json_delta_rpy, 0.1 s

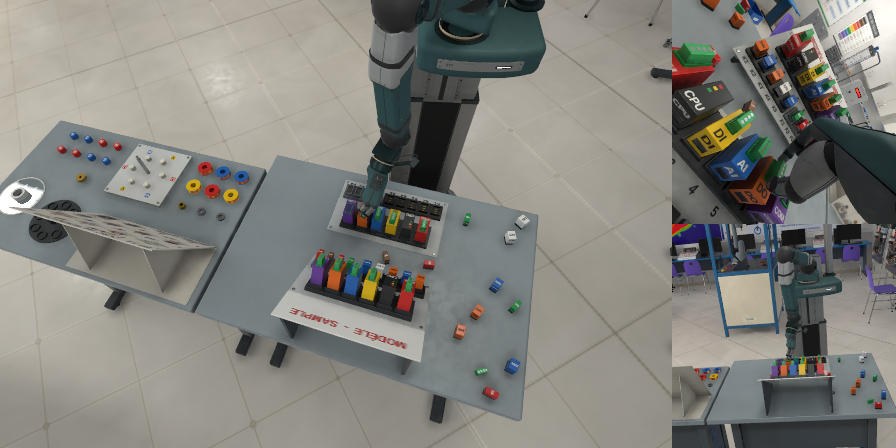R 406 -216 95, -5 -30 -95, 99 -17 0, 12, tips 15 28 124, 15 65 125, 7 45 63. Base. Camera 1026 -186 1044, -51 -10 -86, -11 99 -5

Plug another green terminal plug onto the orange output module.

{"arm": {"grip": 0.00, "thumb": {"thumb_x": -2.0, "thumb_y": -11.6, "thumb_z": 4.0}, "index": {"index_x": -0.9, "index_y": 10.1, "index_z": 3.8}}}
